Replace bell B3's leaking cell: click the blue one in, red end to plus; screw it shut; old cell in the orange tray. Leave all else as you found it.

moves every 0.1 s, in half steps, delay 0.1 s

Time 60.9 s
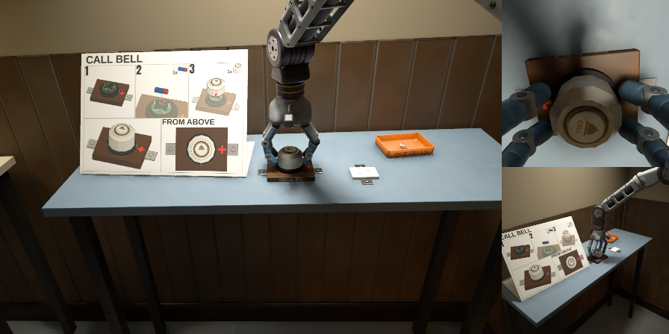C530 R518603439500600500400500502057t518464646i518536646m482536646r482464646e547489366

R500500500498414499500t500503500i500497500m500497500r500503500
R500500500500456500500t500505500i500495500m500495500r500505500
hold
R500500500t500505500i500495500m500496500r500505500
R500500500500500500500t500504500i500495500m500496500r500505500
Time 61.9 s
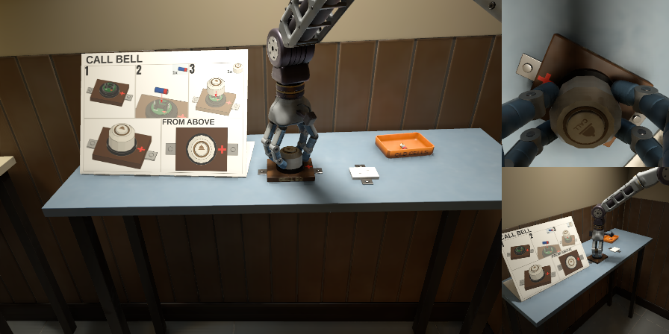C530 R518603439500600500409500458040t518472646i518528646m482529646r482471646e547489366

R500500500500604500500t500530487
R500500500500608500500
R500500500500608500500
R500498500500608500500
R500498500500610500500
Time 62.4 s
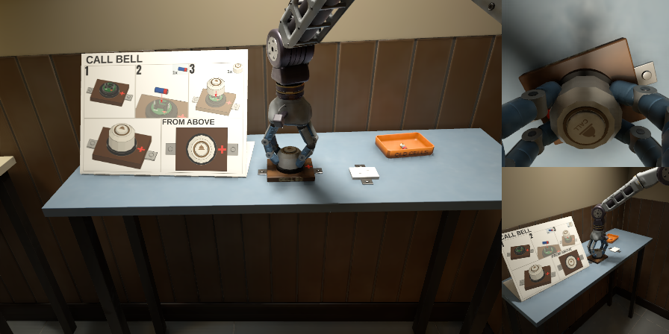C530 R518604439500600500415500553038t519474646i518528646m482528646r482472646e547489367

R500498500500610500500
R500500500500610500500
R500500500500608500500
R500498500500608500500
R500498500500608500500
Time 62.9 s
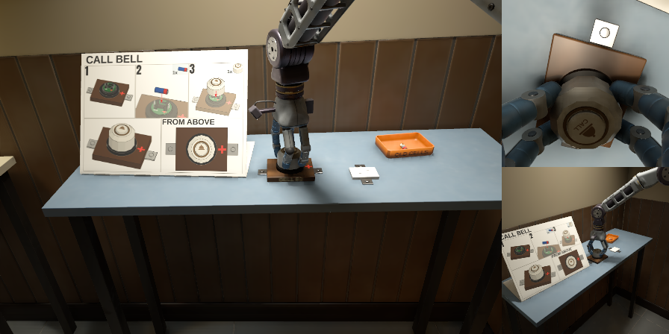C530 R518604439500600500485500599038t519474646i518528646m482528646r482472646e547489367

R501500498501610498500
R501500498501610498500
R501498498500608500500
R501498498502608501500
R501500498500608500500
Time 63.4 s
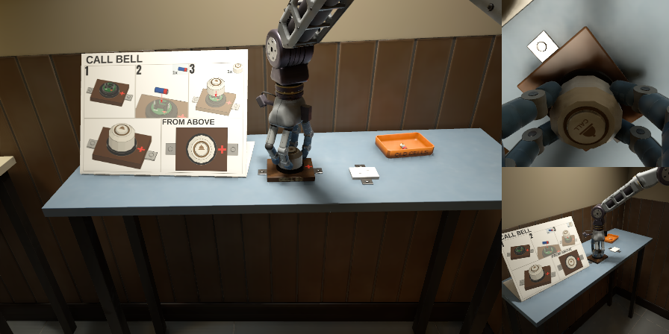C530 R518604440500600500572500570038t519474646i518528646m482528646r482473646e547489367

R501498498500610500500
R501498498500610500500
R501500498500608500500
R501500498500608500500
R501498498500602500500t499522492i501467487m501466487r501533487
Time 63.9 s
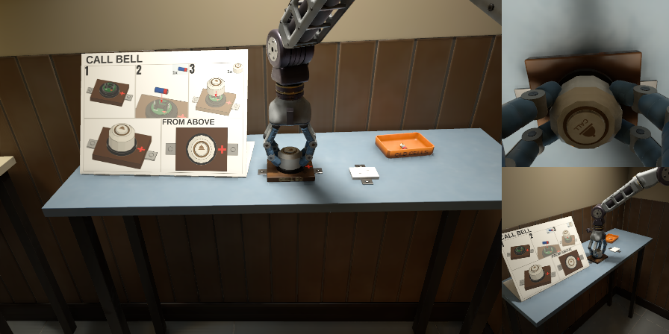C530 R518604440500600500598500482038t519474646i518528646m482528646r482472646e547489367

R500498497501568498500t500508498i500488497m500488497r500512497
Rt500499500i500500501m500500501r500500501
R500500497500504500500i500501500m500501500r500499500
hold
Rt500500499i500500499m500500499
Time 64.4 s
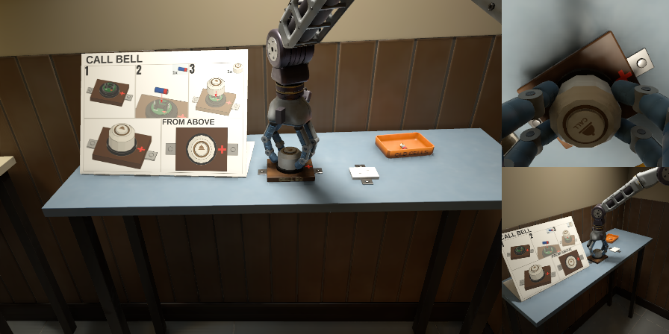C530 R518604440500600500584500445043t519471646i518530647m482530647r482470647e547489366

R500500500500492500500t500498500i500502500m500502500r500499500
R500500500500454500500t500494500i500506500m500506500r500495500
R500500500500412500500t499493500i500507500m500507500r500494500
R500500500500388500500t499495500i500505500m500504500
R500500500500384500500t499499500i500502500r500498500
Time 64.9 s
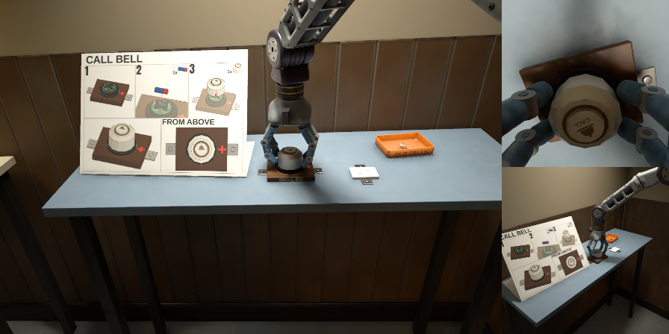C530 R518604439500600500600500493056t519464646i518536646m482536646r482464646e547489367

R500500500500384500500
R500500500500384500500i500499500
R500500500500384500500
R500500500498384499500
R500500500498384499500
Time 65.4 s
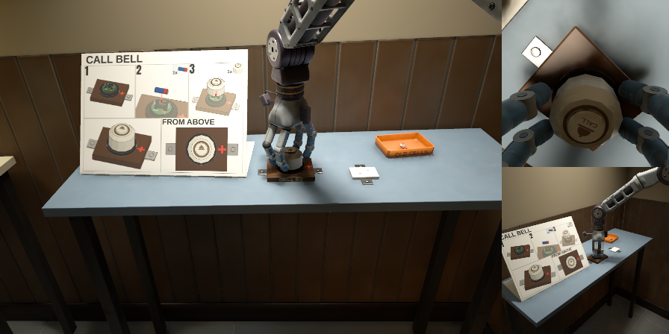C530 R518604439500600500567500574056t518464646i518536646m482536646r482464646e547489366

R500500500500384500500
R500500500500384500500
R500498500500384500500
R500500500500384500500
R500500500500384500500
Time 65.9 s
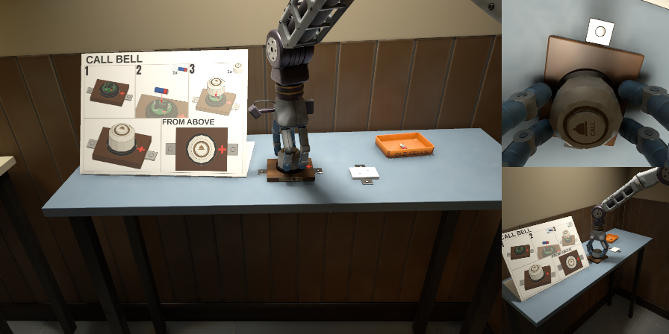C530 R518604439500600500472500596056t518464646i518536646m482536646r482464646e547489366

R500500500498384499500
R500500500498384499500
R500500500500384500500
R500500500500390500500t500501500i500498500m500498500r500502500
R500500500500428500500t500504500i500495500m500495500r500505500
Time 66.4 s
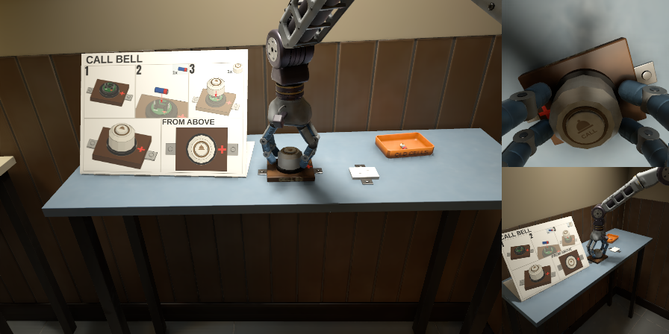C530 R518604439500600500404500527056t518464646i518536646m482536646r482464646e547489366

R500500500
Rt500504500i500495500m500495500r500505500
R500500500500500500500t500504500i500495500m500495500r500505500
R500500500t500504500m500495500r500505500
R500500500500508500500t500504500i500501500m500501500r500499500
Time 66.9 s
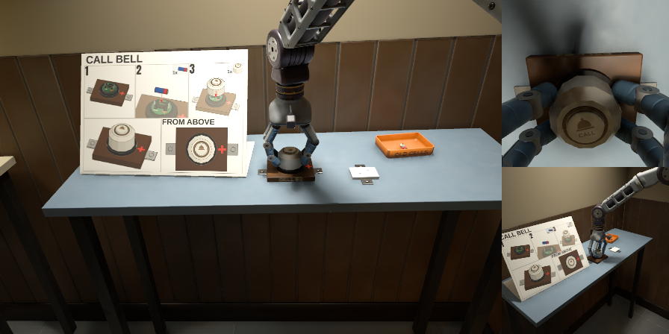C530 R518604439500600500400500505044t518470646i518530646m482530646r482469647e547489366

R500500500500546500500t500510498i500484496m500484496r500516496
R500500500500586500500t500522493i500467488m500467488r500533488
R500500500500610500500t500530487i500455478m500455478r500544478
R500500500500616500500
R500500500500618500500m500457479r500543479
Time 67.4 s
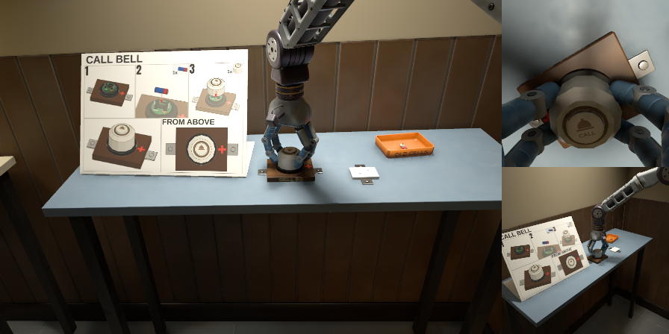C530 R518604439500600500427500568038t519473646i518527646m482528646r482472646e547489367

R500500500500616500500
R500500500500616500500
R501500498500616500500
R501500498500618500500
R501500498500616500500
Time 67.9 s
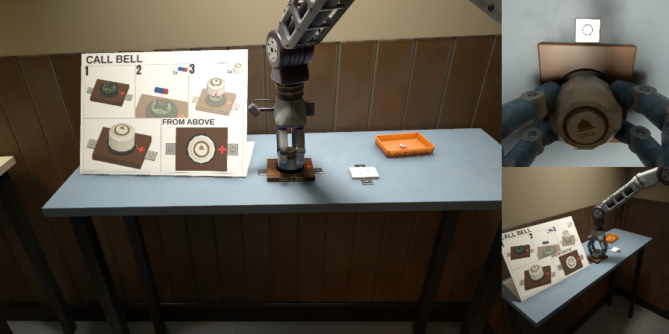C530 R518604439500600500510500600038t519473645i518528646m482528646r482473646e547489367

R501500498500616500500
R501500498500616500500
R501500498500618500500
R501500498500616500500
R501500498500616500500
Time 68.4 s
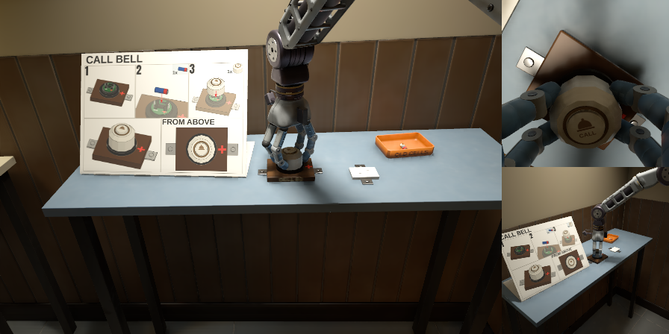C530 R518604440500600500590500544038t519473645i518528646m482528646r482472646e547489367

R501500498500616500500
R501500498500618500500
R500500497500610500500
R500498497500572500500
R500498497500532500500
